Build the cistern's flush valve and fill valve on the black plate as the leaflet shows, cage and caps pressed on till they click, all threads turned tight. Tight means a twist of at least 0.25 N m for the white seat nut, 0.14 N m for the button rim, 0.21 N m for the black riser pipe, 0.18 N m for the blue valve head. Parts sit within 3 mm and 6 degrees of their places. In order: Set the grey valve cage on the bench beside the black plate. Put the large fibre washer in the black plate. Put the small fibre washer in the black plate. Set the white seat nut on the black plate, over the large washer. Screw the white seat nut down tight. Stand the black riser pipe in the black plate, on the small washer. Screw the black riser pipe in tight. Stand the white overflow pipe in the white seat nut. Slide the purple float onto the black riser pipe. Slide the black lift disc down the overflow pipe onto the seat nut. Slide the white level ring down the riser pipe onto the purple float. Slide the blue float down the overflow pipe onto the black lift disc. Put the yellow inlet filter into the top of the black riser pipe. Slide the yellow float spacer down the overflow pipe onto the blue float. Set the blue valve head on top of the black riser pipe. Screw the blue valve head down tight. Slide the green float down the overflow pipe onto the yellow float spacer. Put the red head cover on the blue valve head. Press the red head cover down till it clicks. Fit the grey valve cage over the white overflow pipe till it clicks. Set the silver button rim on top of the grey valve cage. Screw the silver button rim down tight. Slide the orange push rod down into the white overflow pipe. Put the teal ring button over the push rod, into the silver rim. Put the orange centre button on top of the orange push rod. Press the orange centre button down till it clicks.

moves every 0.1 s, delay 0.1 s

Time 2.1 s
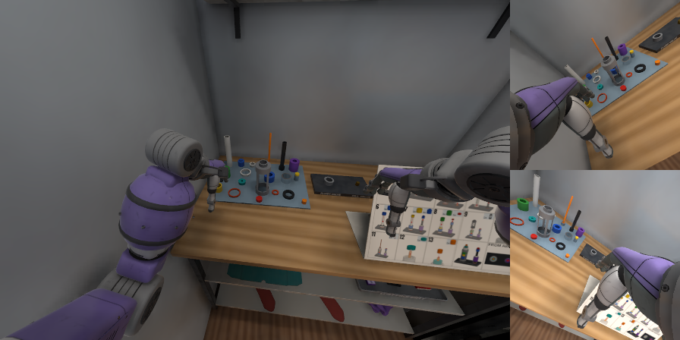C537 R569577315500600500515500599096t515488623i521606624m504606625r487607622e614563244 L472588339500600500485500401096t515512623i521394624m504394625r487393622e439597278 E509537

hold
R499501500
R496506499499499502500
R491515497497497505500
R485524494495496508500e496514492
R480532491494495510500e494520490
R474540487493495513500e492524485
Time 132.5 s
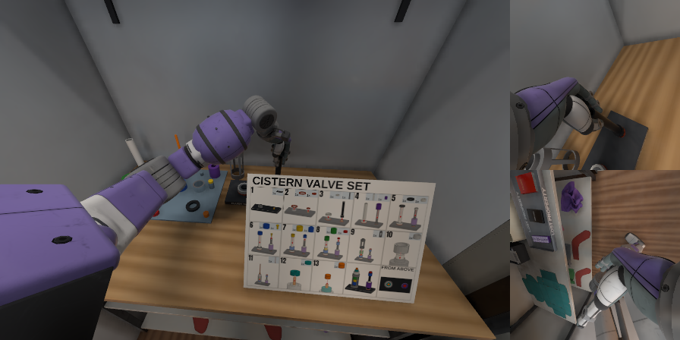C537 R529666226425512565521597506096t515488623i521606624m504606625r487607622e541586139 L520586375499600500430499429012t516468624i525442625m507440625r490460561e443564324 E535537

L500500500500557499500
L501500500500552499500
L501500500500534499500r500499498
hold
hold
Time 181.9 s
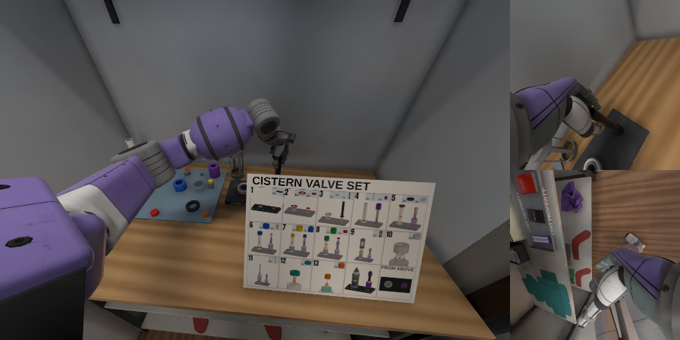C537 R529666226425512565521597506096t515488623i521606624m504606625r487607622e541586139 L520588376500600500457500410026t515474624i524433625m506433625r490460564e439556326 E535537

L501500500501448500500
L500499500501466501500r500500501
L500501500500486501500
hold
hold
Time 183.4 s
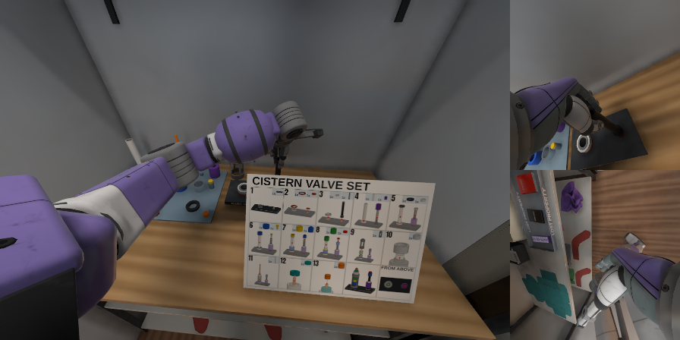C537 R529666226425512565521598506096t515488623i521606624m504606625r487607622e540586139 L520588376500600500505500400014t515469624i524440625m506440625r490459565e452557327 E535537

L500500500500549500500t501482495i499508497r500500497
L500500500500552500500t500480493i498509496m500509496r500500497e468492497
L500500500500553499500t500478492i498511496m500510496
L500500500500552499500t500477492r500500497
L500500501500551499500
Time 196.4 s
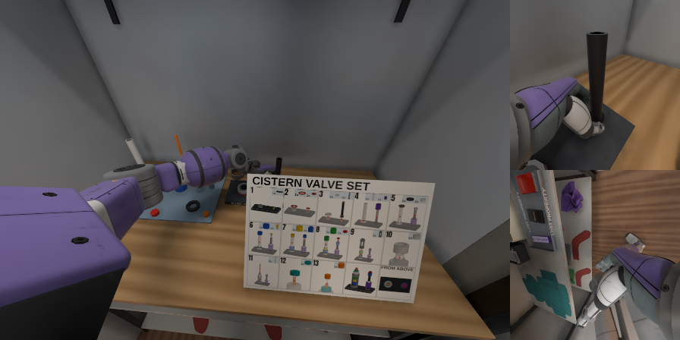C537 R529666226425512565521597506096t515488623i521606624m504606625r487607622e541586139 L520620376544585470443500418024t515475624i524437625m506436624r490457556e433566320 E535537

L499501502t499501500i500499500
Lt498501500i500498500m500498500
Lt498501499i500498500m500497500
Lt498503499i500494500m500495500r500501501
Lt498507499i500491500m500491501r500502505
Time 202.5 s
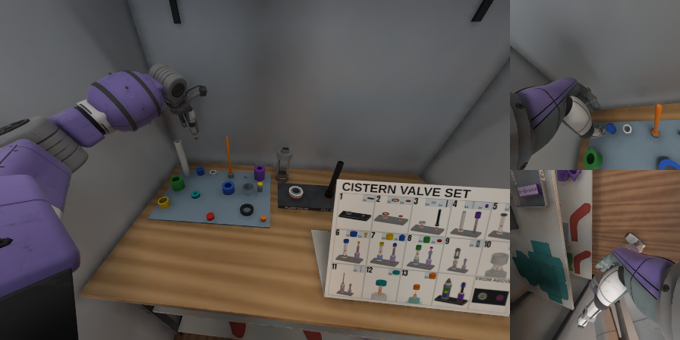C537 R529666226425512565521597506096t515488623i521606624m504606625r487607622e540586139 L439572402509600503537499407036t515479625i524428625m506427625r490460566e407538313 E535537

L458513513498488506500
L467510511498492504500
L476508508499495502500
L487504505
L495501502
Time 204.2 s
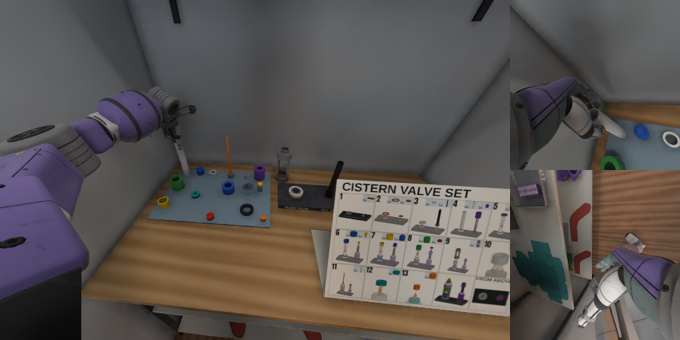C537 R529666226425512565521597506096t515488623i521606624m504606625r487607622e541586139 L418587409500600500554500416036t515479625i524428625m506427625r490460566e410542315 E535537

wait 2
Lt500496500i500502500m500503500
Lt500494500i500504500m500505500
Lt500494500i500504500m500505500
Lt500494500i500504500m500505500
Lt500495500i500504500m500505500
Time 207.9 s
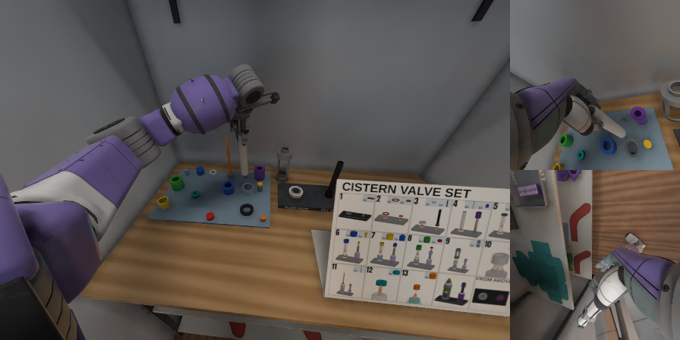C537 R529666226425512565521597506096t515488623i521606624m504606625r487607622e541586139 L490571388500600500536500407020t515469624i524435625m506435626r490457556e436544328 E535537

L554498484500505500500e539498506
L553498484500504500500e540496504
L552498485500504500500e541497502
L552499485500504500500e543498500
L551499485500504499500e541499497
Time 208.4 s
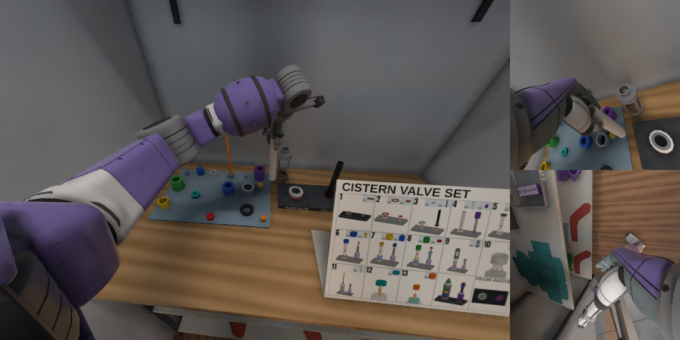C537 R529666226425512565521597506096t515488623i521606624m504606625r487607622e541586139 L518570380500600500528500404020t515469624i524435625m506435626r490457556e457543330 E535537

L547503486500504499500e538500495
L538509489500503500500e531501494
L524517493500502500500e518505496
L511519497
L502514499
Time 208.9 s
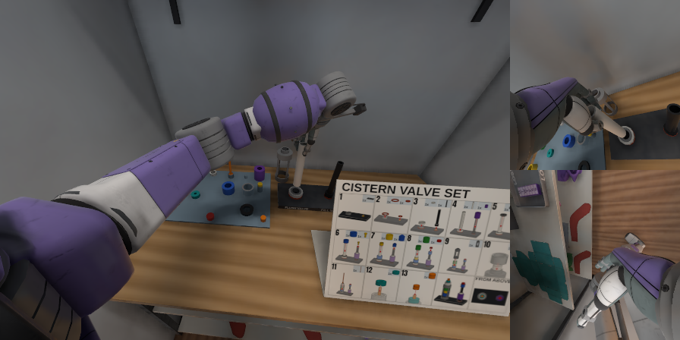C537 R529666226425512565521598506096t515488623i521606624m504606625r487607622e540586139 L539574374500600500522500403020t515469624i524435625m506435626r490457556e474544328 E535537

hold
hold
L500500500
hold
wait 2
L499503500
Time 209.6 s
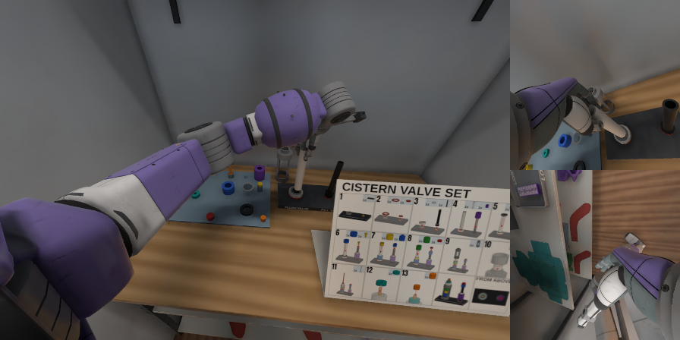C537 R529666226425512565521597506096t515488623i521606624m504606625r487607622e541586139 L540577373500600500522500403020t515469624i524435625m506435626r490457556e474545328 E535537

L498505501
L497507501
L498507501
hold
hold
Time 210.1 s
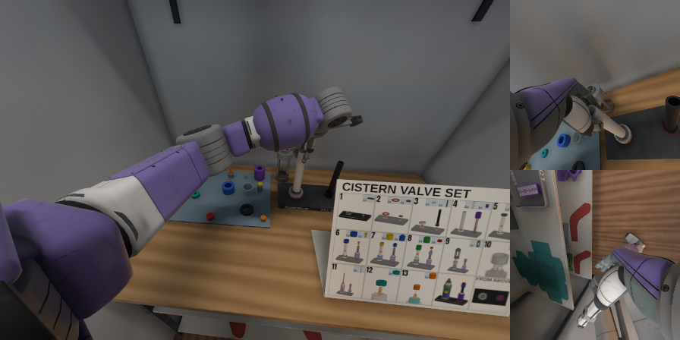C537 R529666226425512565521597506096t515488623i521606624m504606625r487607622e541586139 L539580374500600500522500403020t515469624i524435625m506435626r490457556e473547328 E535537

hold
L500500500
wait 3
L500501500
L499502500
L499504500
L500505500
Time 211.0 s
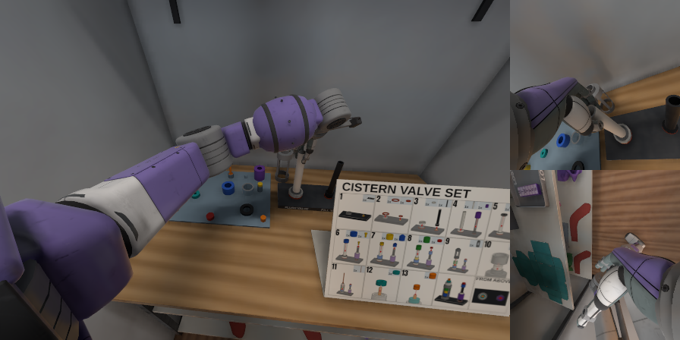C537 R529666226425512565521597506096t515488623i521606624m504606625r487607622e541586139 L539581374500600500522500403020t515469624i524435625m506435626r490457556e473547328 E535537

L500505500
L500505500
L500505500
L500505500
L500505500
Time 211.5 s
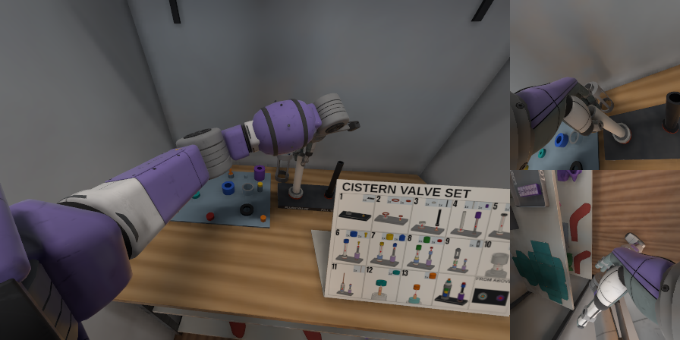C537 R529666226425512565521597506096t515488623i521606624m504606625r487607622e541586139 L539583374500600500522500402020t515469624i524435625m506435626r490457556e473549328 E535537

L500505500
L500505500
L500505500
L500505500
L500504500
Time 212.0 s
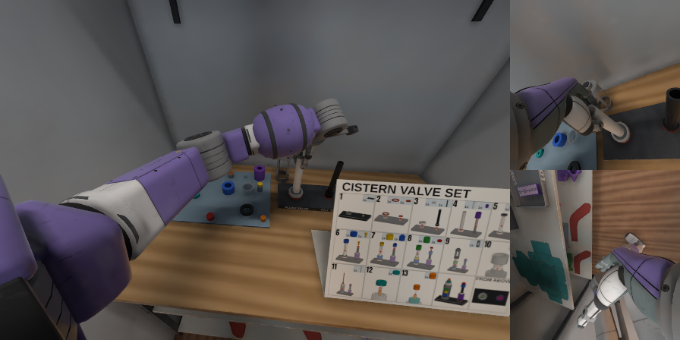C537 R529666226425512565521597506096t515488623i521606624m504606625r487607622e541586139 L539586374500600500522500403020t515469624i524435625m506435625r490457556e472550328 E535537

L500500500
hold
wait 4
Lt501487496i499506498m500507497
L500500500500501500500t500497500i500501500m500502500
Lt500501500i500499500m500499500
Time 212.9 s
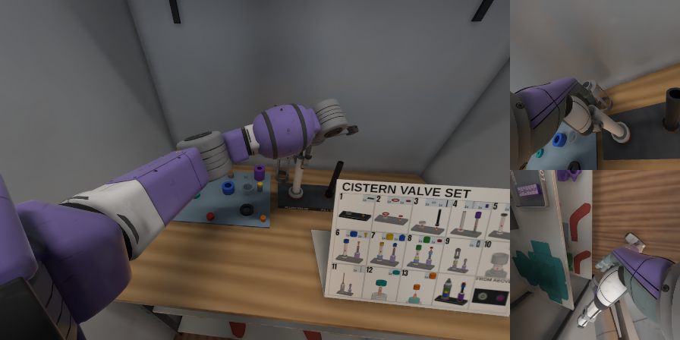C537 R529666226425512565521597506096t515488623i521606624m504606625r487607622e541586139 L539586374500600500522500402020t515470624i524435625m506435625r490457556e473550328 E535537

Lt500501500i500498500m500498500
Lt500501500i500498500m500498500
Lt500502500i500497500m500497500
Lt500508499i500493500m500494499r500501502
Lr500501505
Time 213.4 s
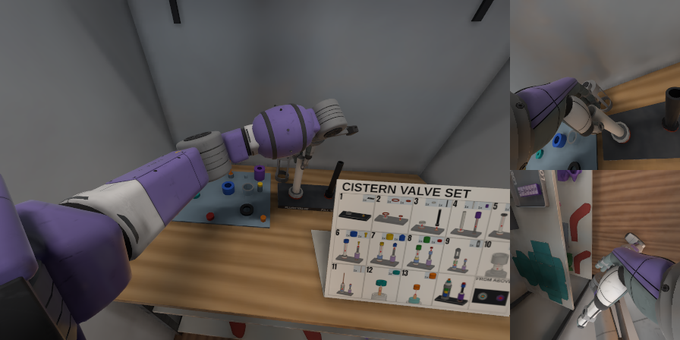C537 R529666226425512565521597506096t515488623i521606624m504606625r487607622e541586139 L539586374500600500521500402027t515473625i524431625m506431626r490457556e472550328 E535537

Lt500505500i500497501m500497500r500501505
Lr500501505
Li500501500r500501505
Lr500501505
L500494500t501504500i500496500m500496500
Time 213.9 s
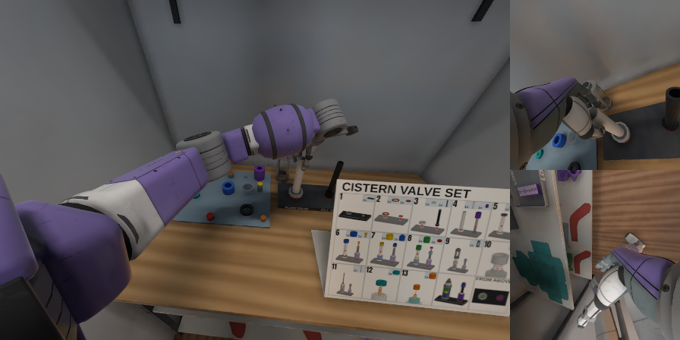C537 R529666226425512565521597506096t515488623i521606624m504606625r487607622e541586139 L539586374500600500521500402037t514479625i524427625m506427625r490459563e472550328 E535537

L499482501t501510500i500490500m500490500
L493475505501500498500t500510500i500490500m500490500
L479478513501500494500
L466495521502500490500
L459515525503500487500
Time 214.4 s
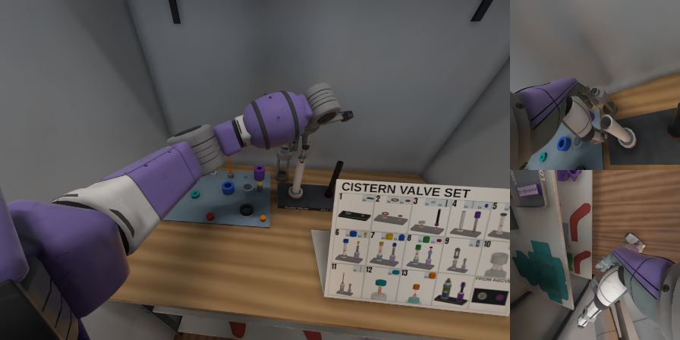C537 R529666226425512565521598506096t515488623i521606624m504606625r487607622e540586139 L533577377506600501521500402057t515489625i524417625m506417626r490459566e468547329 E535537

L459530526503500484500t500501500e441519495
L459536526503500483500e440518490
L458536526504499482500e443516486
L458537525504499482500e448514484
L460534524504500484500
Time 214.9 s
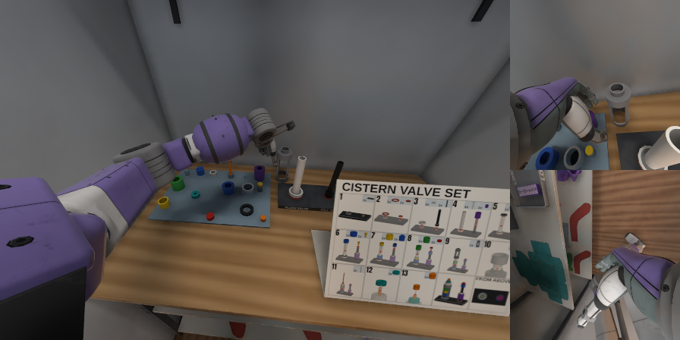C537 R529666226425512565521597506096t515488623i521606624m504606625r487607622e541586139 L513593391534594508522500402058t515490625i524417625m506417626r490459566e440556326 E535537

L464532522503500486500
L469527520503500489500
L477521515502500494500
L484514510501500497500
L493507505
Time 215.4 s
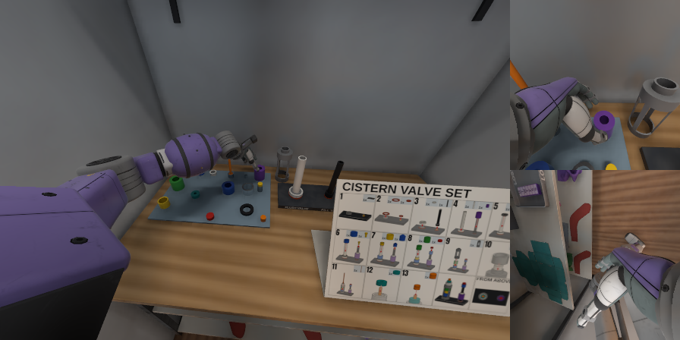C537 R529666226425512565521597506096t515488623i521606624m504606625r487607622e541586139 L498607401551585511522500402059t515490625i524417625m506417626r490459566e424560319 E535537

hold
hold
L500500500
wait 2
L507506501
L514513502500499500500
L516520502
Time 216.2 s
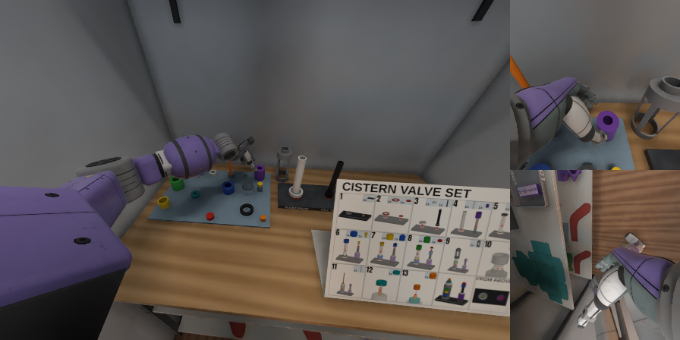C537 R529666226425512565521597506096t515488623i521606624m504606625r487607622e541586139 L499609402552585512522500402059t515490625i524417625m506417626r490459566e427562319 E535537

L512522501
L507521500
L503516500
L501509501
hold
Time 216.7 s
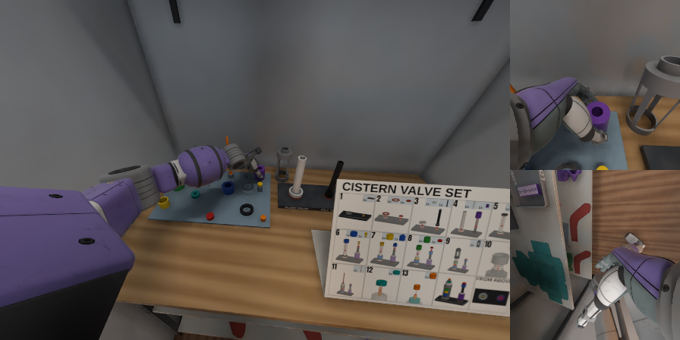C537 R529666226425512565521597506096t515488623i521606624m504606625r487607622e541586139 L503618402552585512522500403059t515490625i524417625m506417626r490459566e431566319 E535537

hold
hold
Lt500495500i500505500m500505500
hold
Li500505500m500505500
Lt500496500i500505500m500505500
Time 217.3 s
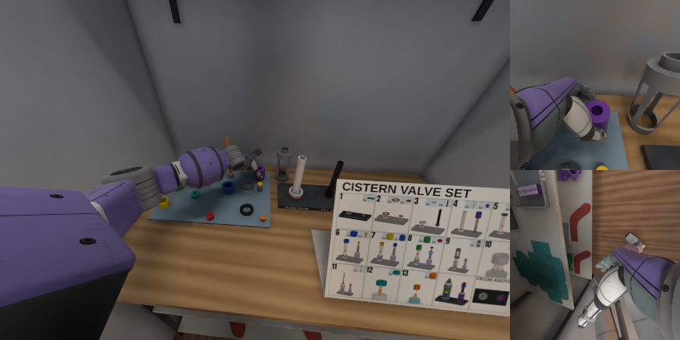C537 R529666226425512565521597506096t515488623i521606624m504606625r487607622e541586139 L503619403552585512522500403051t515486625i524421625m506421626r490459566e431567319 E535537

Lt500496500i500505500m500506500
Lt500496500i500505500m500506500
Lt500499500i500501500m500501500
Lt500494499i500501500m500502499r500500499
Lt501489498i499503499m500504498r500500497
Lt501489498i499504499
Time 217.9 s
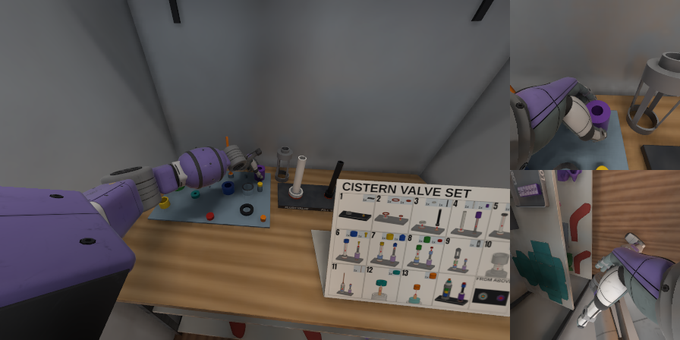C537 R529666226425512565521597506096t515488623i521606624m504606625r487607622e541586139 L503619403552585512522500403046t515485625i524425625m506424626r490459566e431567319 E535537

Lt501489498i499506499m500507498r500500497
Lt500490499r500500497
hold
Lr500500497
hold
L500494500t501488499m500505499r500499497
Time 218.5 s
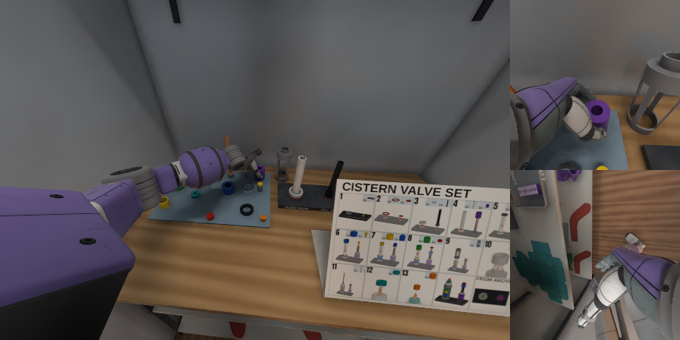C537 R529666226425512565521597506096t515488623i521606624m504606625r487607622e541586139 L503619403552585512522500403044t515484624i523426625m506425625r490459560e431567319 E535537

L500482500
L500468500e493484504
L500458500r500499498
L501451499
L503448498500502500500
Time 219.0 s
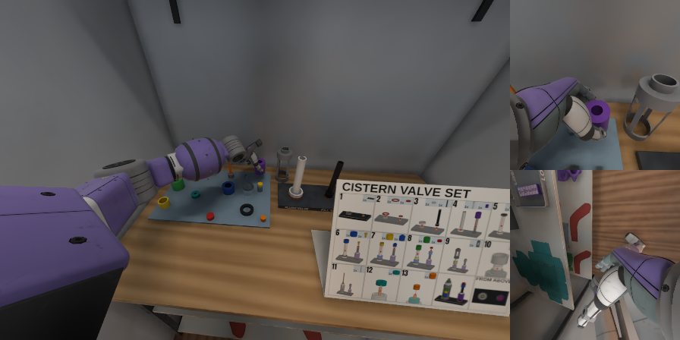C537 R529666226425512565521597506096t515488623i521606624m504606625r487607622e541586139 L503608403552585512523500403044t515484625i523425625m507425625r490458557e429562320 E535537

L507445497500503500500
L512446494500503500500
L520451489499503500500
L528457485499504500500e514486509
L536463481500504500500e519488510
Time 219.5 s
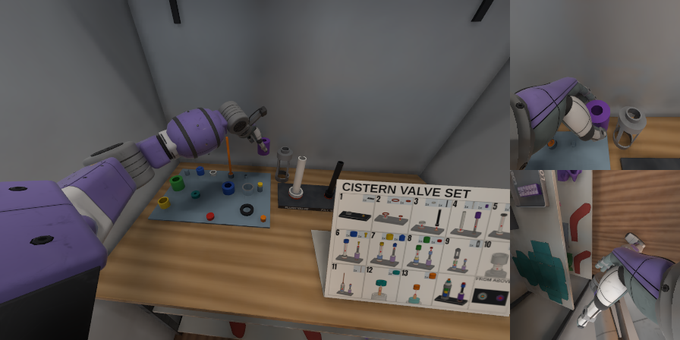C537 R529666226425512565521597506096t515488623i521606624m504606625r487607622e541586139 L508581400552585510519500402044t515484625i523425625m507425625r490458556e429554323 E535537

L540471478500503500500
L544479476500503500500
L547485475500504500500
L547492475500504500500
L548494474500504500500e533500504
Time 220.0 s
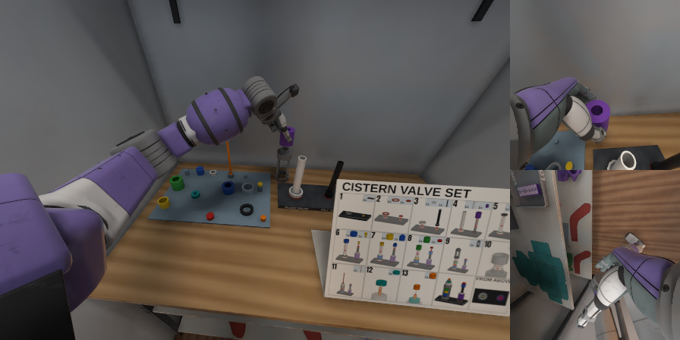C537 R529666226425512565521597506096t515488623i521606624m504606625r487607622e541586139 L529567388552585507513500401044t515484625i523425625m507425625r490458556e442550328 E535537

L549495473500504500500e535498503
L549496473500503500500e537497502
L544500476500502500500t500489499i500505500r500499500
L539504478500502500500
L528511484500502499500
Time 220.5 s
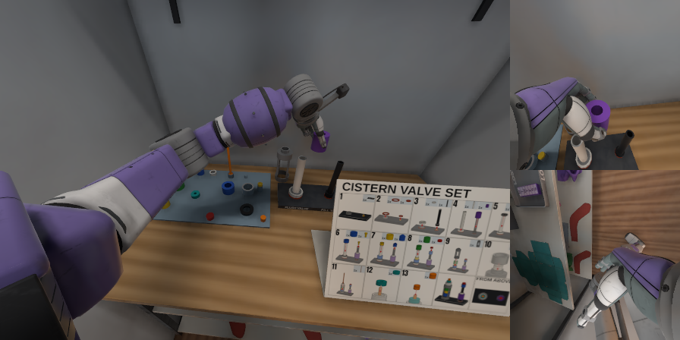C537 R529666226425512565521598506096t515488623i521606624m504606625r487607622e540586139 L553565375553585504507500400044t515484625i523425625m507425625r490457556e460550329 E535537

L515518492
L505517497
L501508500
L500502500
hold
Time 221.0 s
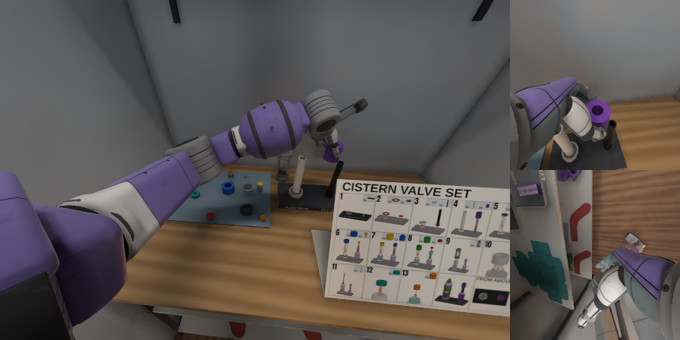C537 R529666226425512565521597506096t515488623i521606624m504606625r487607622e541586139 L561571370553585503505500400044t515484625i524425626m507425625r490457556e466553328 E535537

hold
hold
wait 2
L508503500500500495500
L515506500500500489500
L517508500500500487500
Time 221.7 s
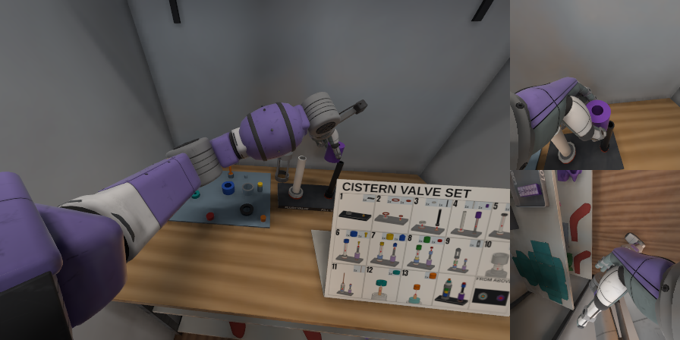C537 R529666226425512565521597506096t515488623i521606624m504606625r487607622e541586139 L564572370559581503505500400044t515484625i524425626m507425625r490457556e467556327 E535537

L515506500501500488500
L509503500501500493500
L503501500
L500500500500500499500
hold
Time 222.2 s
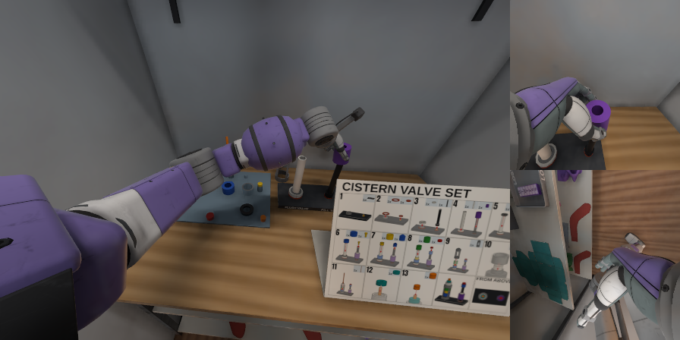C537 R529666226425512565521597506096t515488623i521606624m504606625r487607622e541586139 L569573370568573503505500400044t515484625i524425626m507425625r490457556e467560326 E535537

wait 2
L500502500
L500504500
L501505500
L502504500
L503503500500500502500
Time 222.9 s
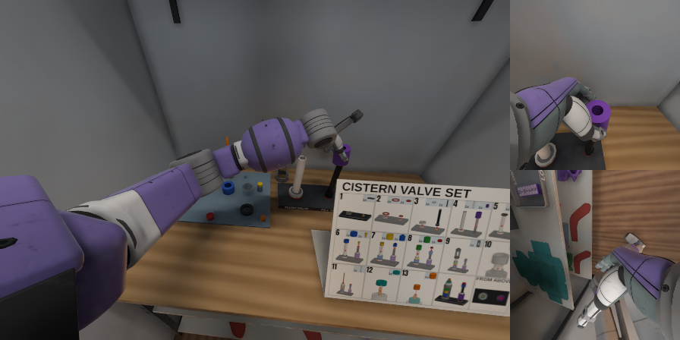C537 R529666226425512565521597506096t515488623i521606624m504606625r487607622e541586139 L569575370568573503505500400044t515484625i524425626m507425625r490457556e467560326 E535537

L503503500500500504500e506493501
L503502500500500508500
L504503500499500510500
L503503500499500509500
L502503500500500506500
